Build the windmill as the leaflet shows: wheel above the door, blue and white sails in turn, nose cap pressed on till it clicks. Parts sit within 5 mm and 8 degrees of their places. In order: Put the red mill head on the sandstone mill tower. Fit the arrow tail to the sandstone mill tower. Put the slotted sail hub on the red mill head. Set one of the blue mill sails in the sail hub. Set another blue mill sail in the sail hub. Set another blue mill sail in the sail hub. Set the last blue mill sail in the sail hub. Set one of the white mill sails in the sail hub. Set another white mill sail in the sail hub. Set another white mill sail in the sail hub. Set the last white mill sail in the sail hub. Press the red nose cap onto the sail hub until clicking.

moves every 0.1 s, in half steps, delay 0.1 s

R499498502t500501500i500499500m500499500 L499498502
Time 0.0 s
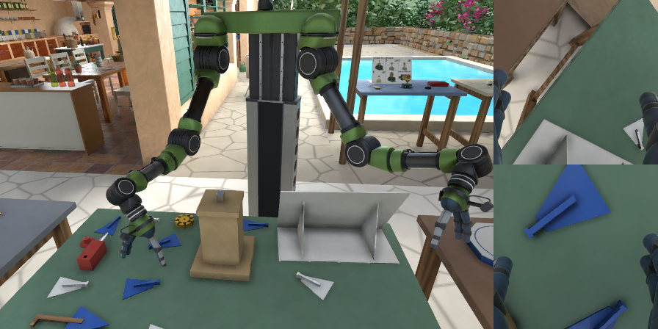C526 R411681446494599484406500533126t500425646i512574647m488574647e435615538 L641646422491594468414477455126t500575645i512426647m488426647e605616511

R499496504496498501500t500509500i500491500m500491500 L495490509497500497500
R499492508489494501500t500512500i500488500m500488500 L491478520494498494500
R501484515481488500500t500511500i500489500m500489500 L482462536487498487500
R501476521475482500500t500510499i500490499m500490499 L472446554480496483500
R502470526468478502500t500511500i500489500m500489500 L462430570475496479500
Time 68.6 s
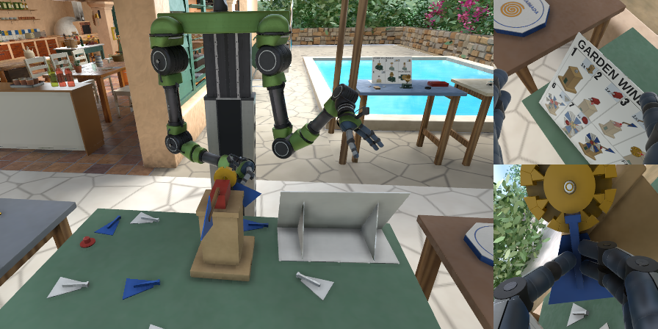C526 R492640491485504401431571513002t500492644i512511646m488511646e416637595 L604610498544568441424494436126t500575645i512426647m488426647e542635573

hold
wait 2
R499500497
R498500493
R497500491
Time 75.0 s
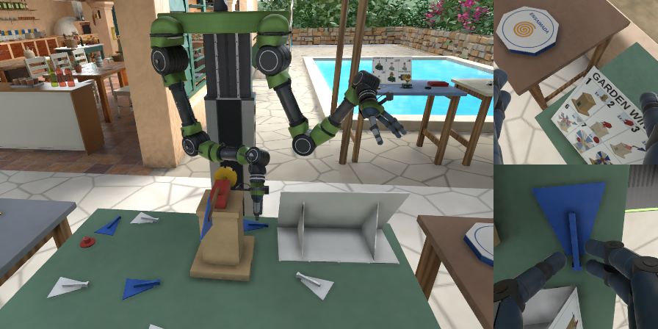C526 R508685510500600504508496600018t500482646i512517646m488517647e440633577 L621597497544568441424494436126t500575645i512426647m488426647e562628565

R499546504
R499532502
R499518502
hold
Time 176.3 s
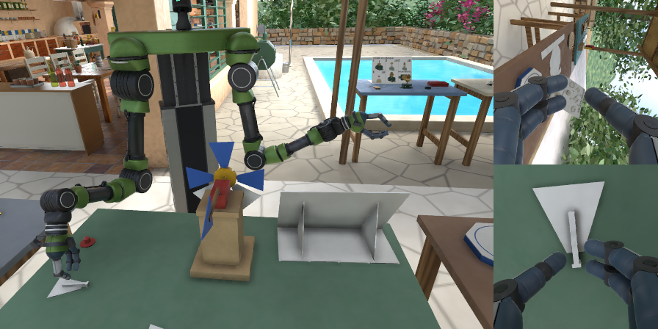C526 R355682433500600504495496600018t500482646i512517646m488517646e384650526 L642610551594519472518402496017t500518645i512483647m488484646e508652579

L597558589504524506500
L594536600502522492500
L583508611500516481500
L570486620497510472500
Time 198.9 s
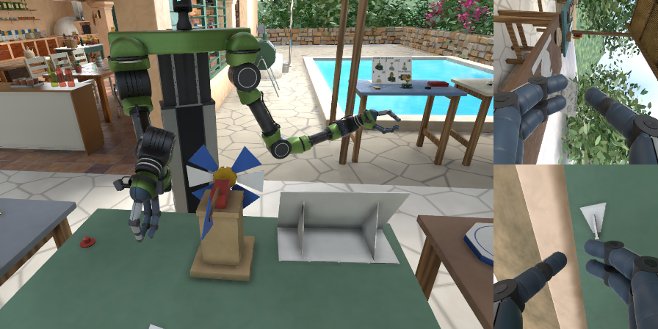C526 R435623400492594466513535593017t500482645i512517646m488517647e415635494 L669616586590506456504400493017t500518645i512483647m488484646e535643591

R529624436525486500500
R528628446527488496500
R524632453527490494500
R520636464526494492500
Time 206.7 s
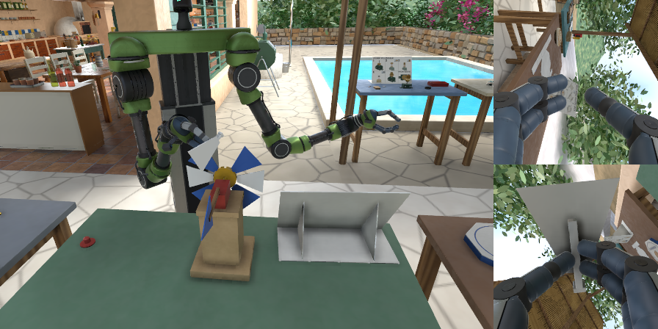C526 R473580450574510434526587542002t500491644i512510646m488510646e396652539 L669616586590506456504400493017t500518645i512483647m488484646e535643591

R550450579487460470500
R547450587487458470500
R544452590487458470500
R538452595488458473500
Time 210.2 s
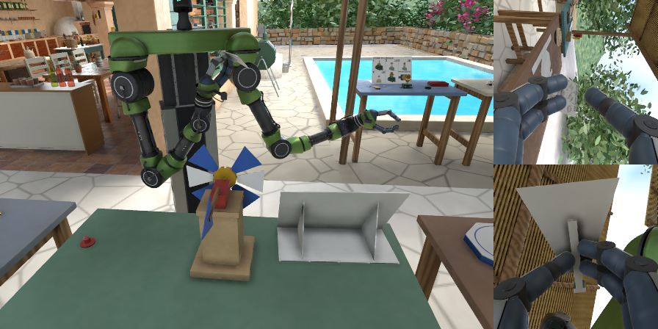C526 R481536532555424535535559572002t500491644i512510646m488510646e401652542 L669616586590506456504400493017t500518645i512483647m488484646e535643591

R469486524520458477500
R472488516521458480500
R471490512521458480500
R473494506523458480500
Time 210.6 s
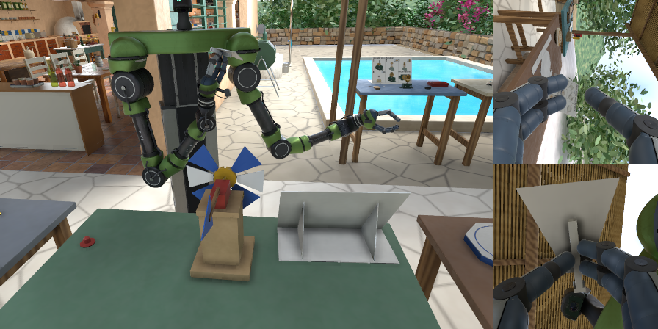C526 R476533536536414536523546586002t500491644i512510646m488510646e402652542 L669616586590506456504400493017t500518645i512483647m488484646e535643591

R474498502523458482500
R478502497523458482500
R479504493523460482500
R480506489525460483500
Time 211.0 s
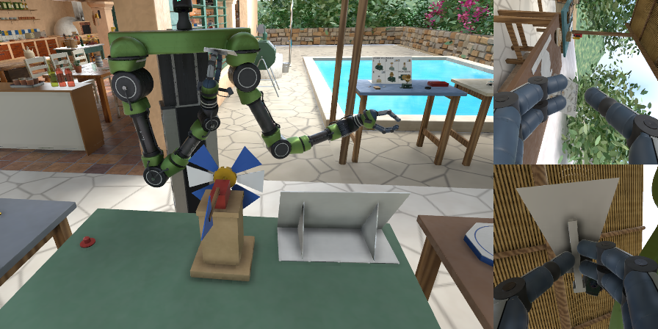C526 R472533536519407531506533594002t500491644i512510646m488510646e402652543 L668616586590506456504400493017t500518645i512483647m488484646e535643591

R481510487525460483500
R484512484525458483500
R485516480526458483500
R486518479526460483500
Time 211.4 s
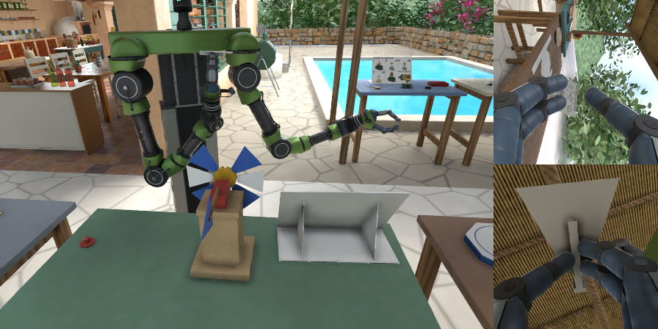C526 R470534533504402520486520597002t500491644i512510646m488510646e402652544 L668616586590506456504400493017t500518645i512483647m488484646e535643591

R488522477526460483500
R490524473527460482500
R494528473527460482500
R495530471528462480500
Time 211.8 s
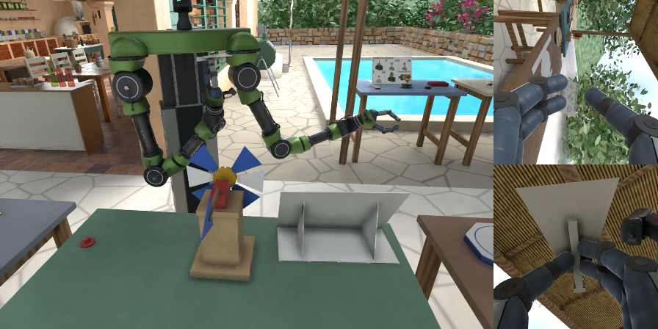C526 R468538528491400505465507593002t500491644i512510646m488510646e402652544 L668616586590506456504400493017t500518645i512483647m488484646e535643591

R497534470528462480500
R498536468530462480500
R500540466530462480500
R500544466530464480500
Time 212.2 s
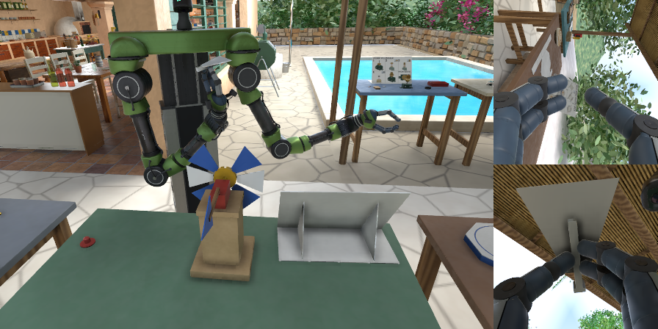C526 R468544523482403486446498584002t500491644i512510646m488510646e401652545 L669616586590506456504400493017t500518645i512483647m488484646e535643591

R502548467530464480500
R505552466532466479500
R509554467532466479500
R511558468535468478500
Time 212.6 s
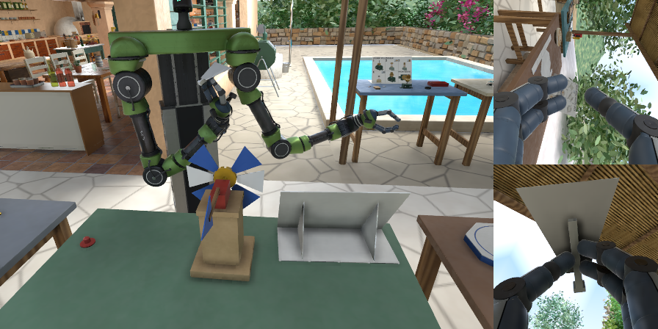C526 R469552517476409465430491571002t500491644i512510646m488510646e400652545 L668616586590506456504400493017t500518645i512483647m488484646e535643591

R511562468535468478500
R512566468535470478500
R512570468537472478500
R514574471537472478500
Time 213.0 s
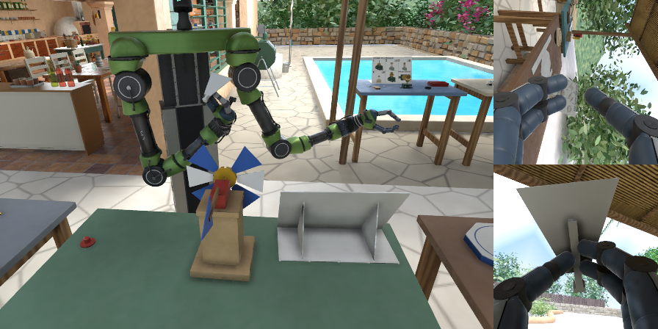C526 R471562511474421444417489555002t500491644i512510646m488510646e399652545 L669616586590506456504400493017t500518645i512483647m488484646e535643591

R515578473538474479500
R518582476538474479500
R518584478540476480500
R518588478541478478500
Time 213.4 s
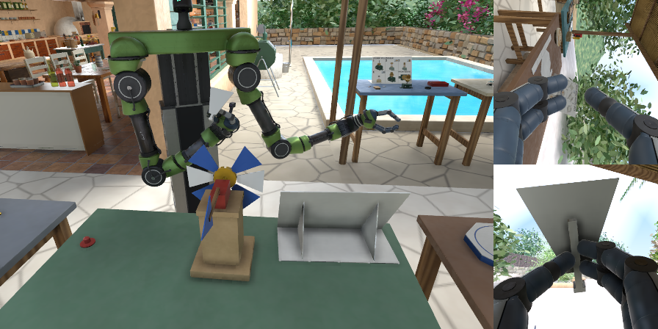C526 R474575506476438425409489539002t500491644i512510646m488510646e398652545 L668616586590506456504400493017t500518645i512483647m488484646e535643591

R519592481541480478500
R518596485543480478500
R517598487545482479500
R516600489545484479500
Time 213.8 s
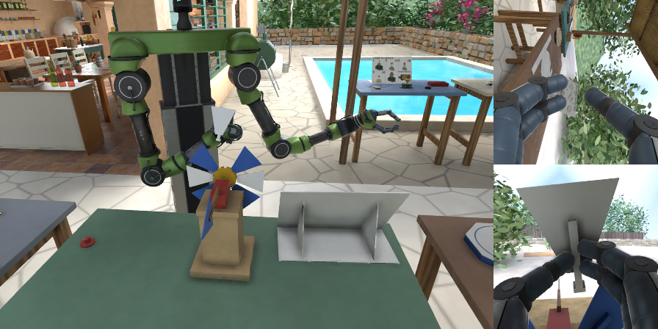C526 R477591502479460411404492526002t500491644i512510646m488510646e397652545 L669616586590506456504400493017t500518645i512483647m488484646e535643591

R514600488544486481500
R510590482539488483500
R506574477532492485500
R500548481522496490500
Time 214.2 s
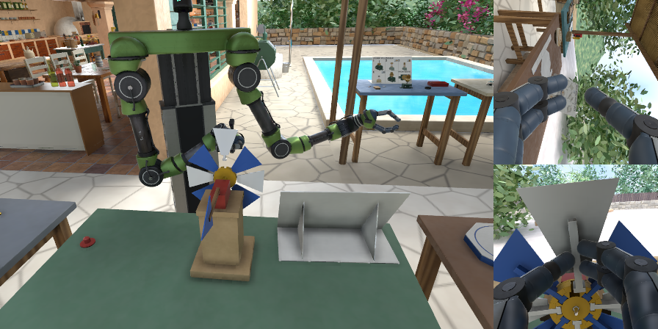C526 R480607500484484403401497517002t500491644i512510646m488510646e395652545 L669616586590506456504400493017t500518645i512483647m488484646e535643591

R499524489
hold
hold
hold
R498498493497500501500
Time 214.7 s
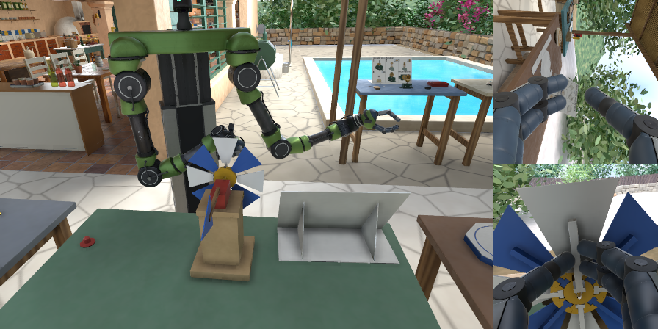C526 R481612498485492402401499516002t500491644i512510646m488510646e394652545 L669616586590506456504400493017t500518645i512483647m488484646e535643591

R499498485496502501500t500517491i500482491
R497500482494502500500
R497500484
R497500491
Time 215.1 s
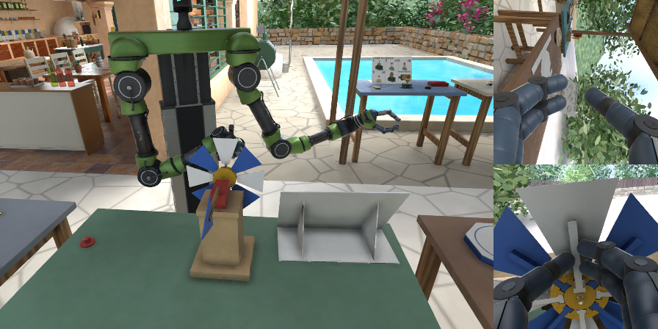C526 R481612495484490402401499517002t500491644i512510646m488510646e394652545 L668616586590506456504400493017t500518645i512483647m488484646e535643591

R496498492
R497500495
R497500497
R497502497502500501500
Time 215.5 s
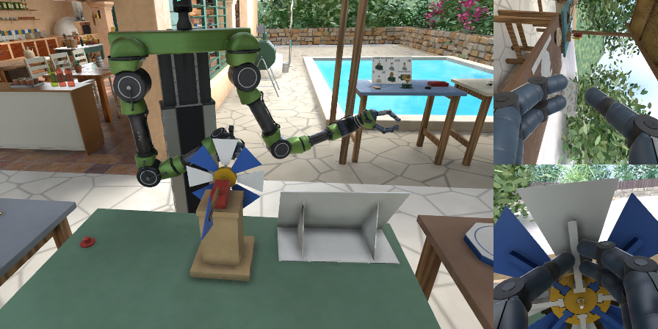C526 R481612494484489402401499516002t500491644i512510646m488510646e393652545 L668616586590506456504400493017t500518645i512483647m488484646e535643591

R497500497504500499500
R497498497509500499500
R497496495513500498500
R496496494515500499500
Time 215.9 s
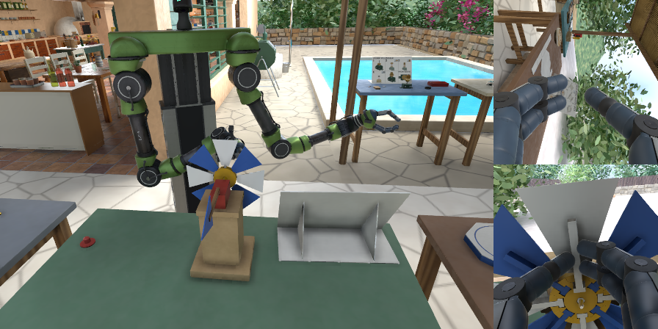C526 R481612493484492402401499516002t500491644i512510646m488510646e394652545 L668616586590506456504400493017t500518645i512483647m488484646e535643591

R496494492513500498500
R496496494509500499500
hold
hold
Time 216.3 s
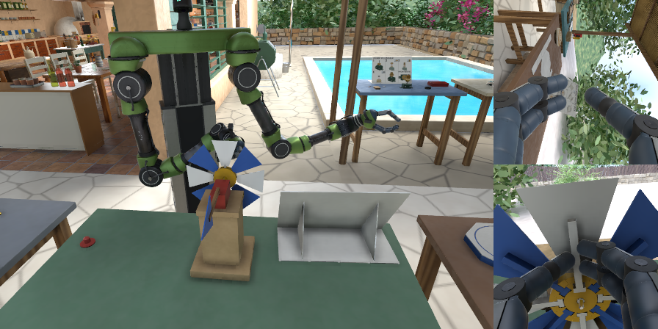C526 R480612492484499401401498516002t500491644i512510646m488510646e396652545 L669616586590506456504400493017t500518645i512483647m488484646e535643591

hold
R497498497
R498498493
R497498491
R497500491
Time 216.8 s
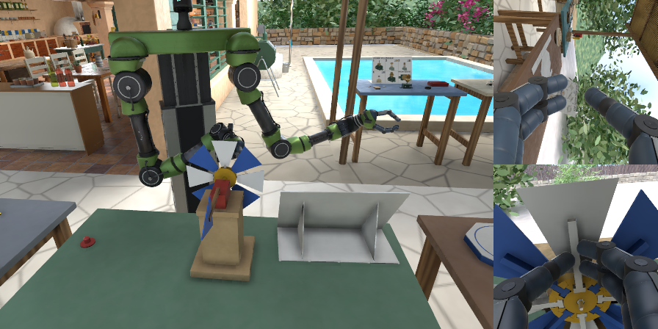C526 R480612492484499401401498516002t500491644i512510646m488510646e396652545 L668616586590506456504400493017t500518645i512483647m488484646e535643591

R496500492
R496500492
hold
R497498497
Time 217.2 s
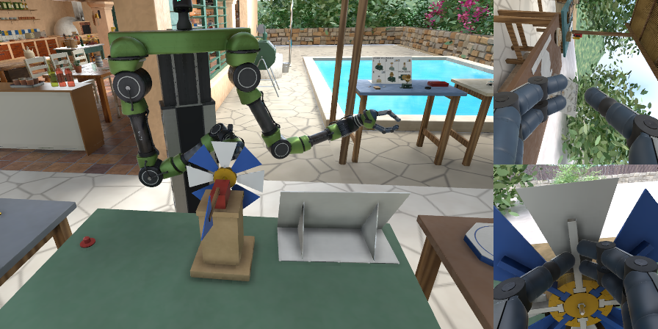C526 R480612490484499401401498516002t500491644i512510646m488510646e395652545 L668616586590506456504400493017t500518645i512483647m488484646e535643591

hold
hold
hold
hold
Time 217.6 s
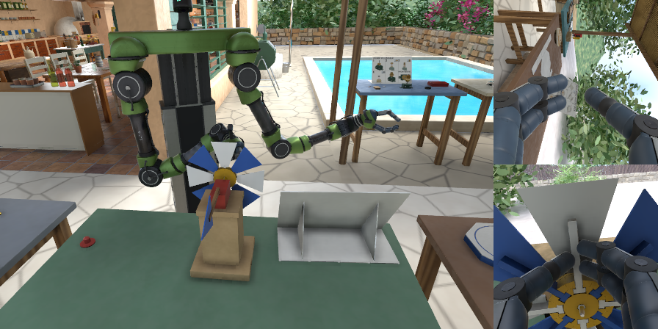C526 R480612490484499401401498516002t500491644i512510646m488510646e395652545 L668616586590506456504400493017t500518645i512483647m488484646e535643591

R497498497
hold
hold
hold
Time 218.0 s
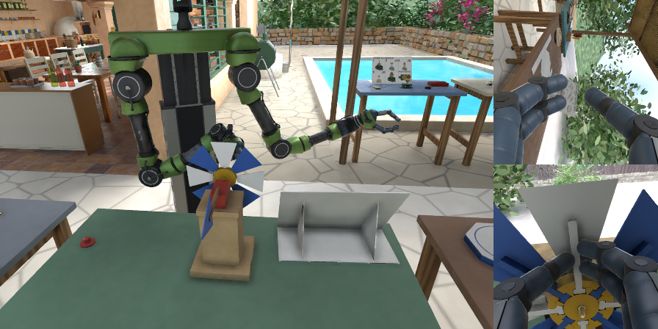C526 R480612489484499401401498516002t500491644i512510646m488510646e395652545 L668616586590506456504400493017t500518645i512483647m488484646e535643591

R497500501t500513495i500486494m500487495
Rt500504498i500495498m500496498
Rt500499500i500501500m500501500
R499500504t500498500i500502500m500502500
Rt500497500i500503500m500503500
R498498506t500496500i500504500m500504500
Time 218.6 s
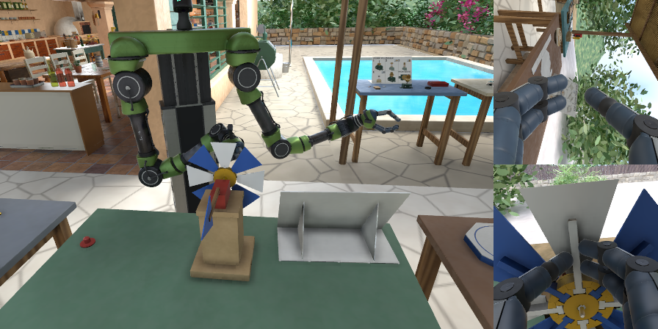C526 R480612490484499401401498516006t500488645i512512647m488511646e395652545 L668616586590506456504400493017t500518645i512483647m488484646e535643591

R499498515t500486500i500512500m500513500
R498498531501502498500t500480501i500519500m500520500
R484498562501508496500t500480501i500520500m500520500
R461496586501516490500
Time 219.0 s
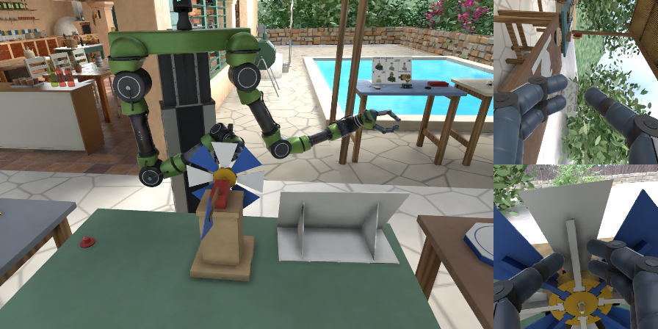C526 R480612492484499401401498517029t500476645i512522647m488523647e396652545 L668616586590506456504400493017t500518645i512483647m488484646e535643591

R427494588502526482500
R397492571502534475500
R377494548502538469500
R370494531502540467500
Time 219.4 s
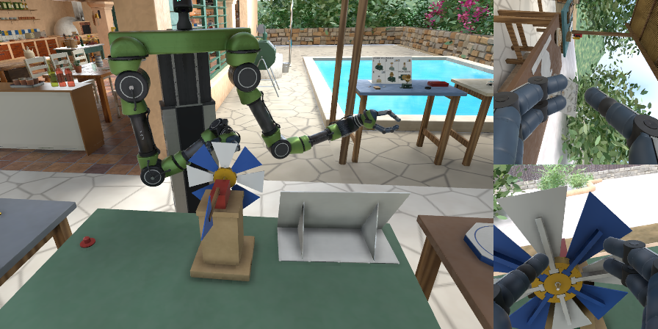C526 R471611504473502404404506527055t500464646i512536647m488536646e395652545 L669616586590506456504400493017t500518645i512483647m488484646e535643591

R371496521500540466500
R377498517501540465500
R386500513499540464500
R393500511497540463500
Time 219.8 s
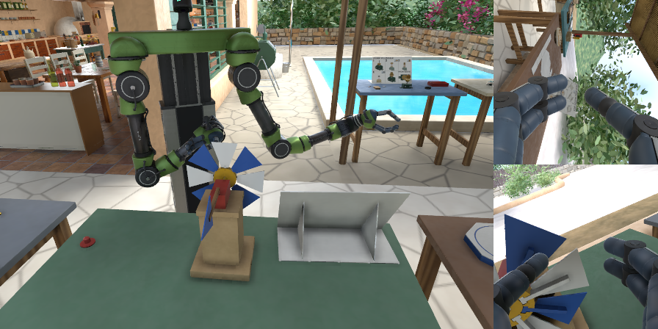C526 R451611509455510411414522546055t500463646i512536647m488536646e389652544 L668616586590506456504400493017t500518645i512483647m488484646e535643591

R403500508495540463500
R410500506495538463500
R417502502493538462500
R424502500493536464500
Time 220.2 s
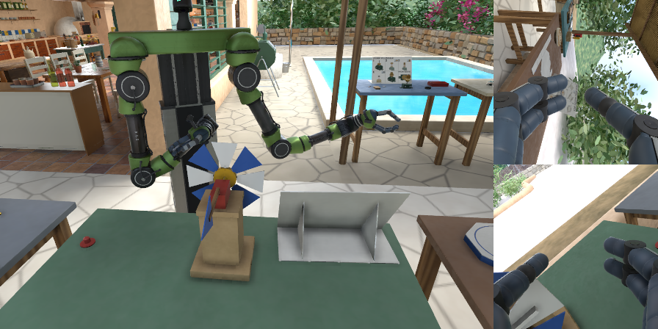C526 R434611510440520422432539562055t500463646i512536647m488536646e385652543 L668616586590506456504400493017t500518645i512483647m488484646e535643591

R433502499491536463500
R438502497488536465500
R444502492488538467500
R447502489488538467500
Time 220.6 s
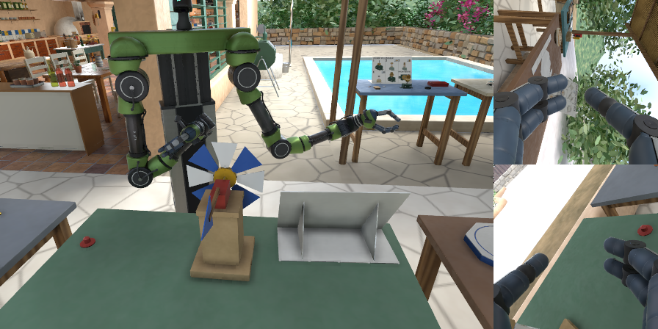C526 R423612510431530434455554571055t500463646i512536647m488536646e383652542 L668616586590506456504400493017t500518645i512483647m488484646e535643591

R445508480489540469500
R440518472490542472500
R426534455499542479500
R415550445508542482500
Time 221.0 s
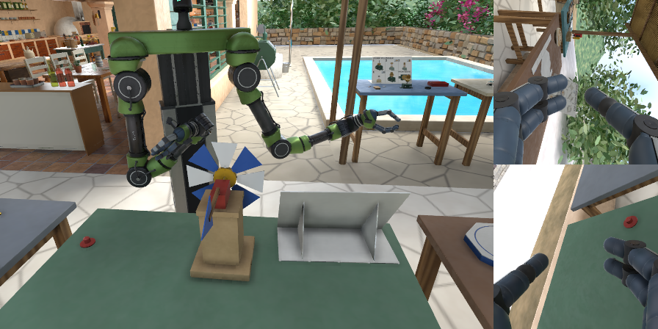C526 R414613507424540448482564575055t500463646i512536647m488536646e383652544 L669616586590506456504400493017t500518645i512483647m488484646e535643591

R405568442521538488500
R402580445531534489500
R403588456537528489500
R406590465538526485500
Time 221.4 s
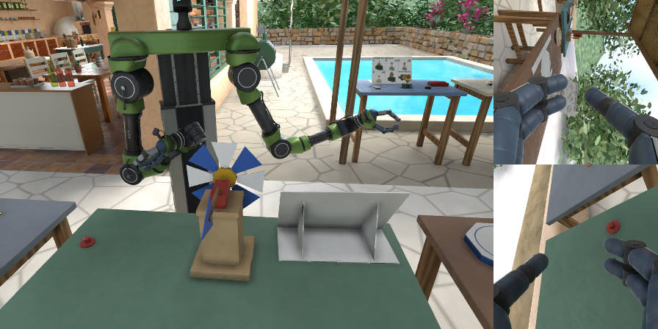C526 R400623499418549470505558582055t500463646i512536647m488536646e375651549 L668616586590506456504400493017t500518645i512483647m488484646e535643591

R409590475538524481500
R413590482535526476500
R420588487530526472500
R426586488523528468500
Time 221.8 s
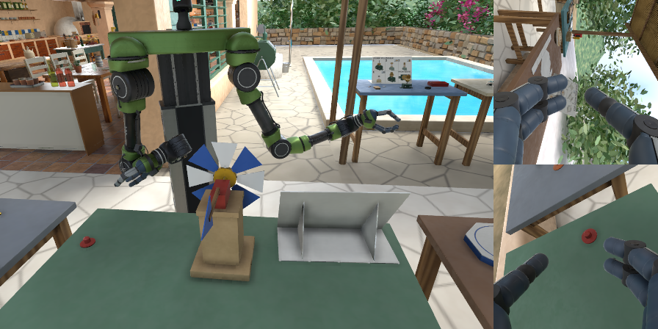C526 R385638494420560495523538590055t500463646i512536647m488536646e372649559 L668616586590506456504400493017t500518645i512483647m488484646e535643591

R432582490516530463500
R435578492511530461500
R438572490505530459500
R440568489500530460500
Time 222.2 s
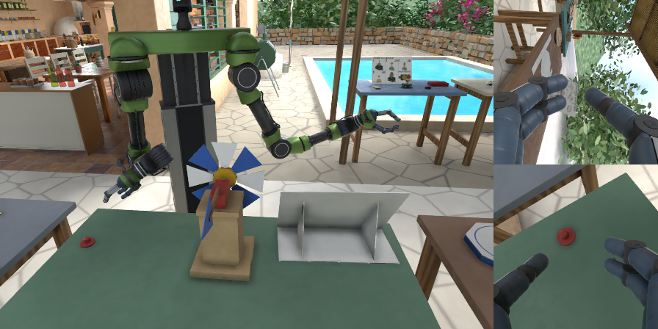C526 R374651492434573515544521587055t500463646i512536647m488536646e378649567 L668616586590506456504400493017t500518645i512483647m488484646e535643591

R442562485496532461500
R442558483491532463500
R440552483484532465500
R440548485481532467500
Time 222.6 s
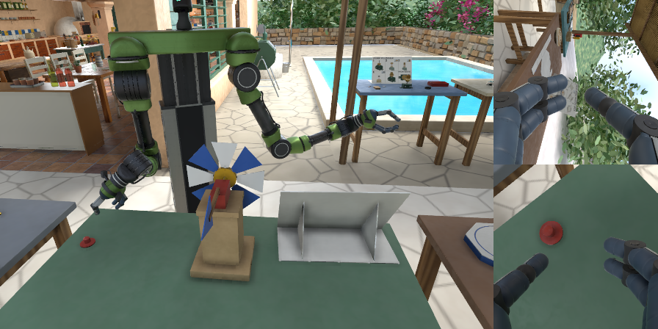C526 R365662491455586525562510577055t500463646i512536647m488536646e387649568 L668616586590506456504400493017t500518645i512483647m488484646e535643591

R439542486479534468500
R437538488476534469500
R434536489474534470500
R431536492473534474500
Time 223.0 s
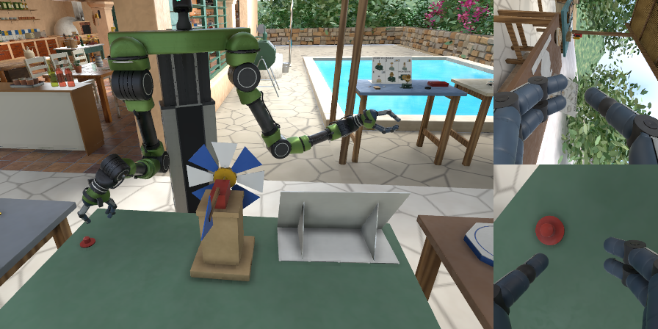C526 R356670488477595523577504563055t500463646i512536647m488536646e395650566 L668616586590506456504400493017t500518645i512483647m488484646e535643591

R430536496472534476500
R431536498471534478500
R439538501474530483500
R451540503477524486500
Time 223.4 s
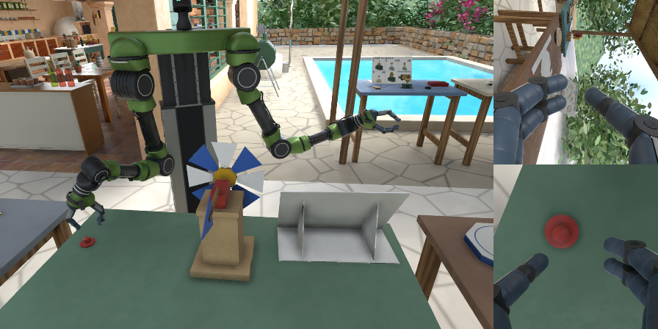C526 R346676487495599511588499547055t500463646i512536647m488536646e400651561 L668616586590506456504400493017t500518645i512483647m488484646e535643591

R470530503
R484518503492508498500
hold
hold
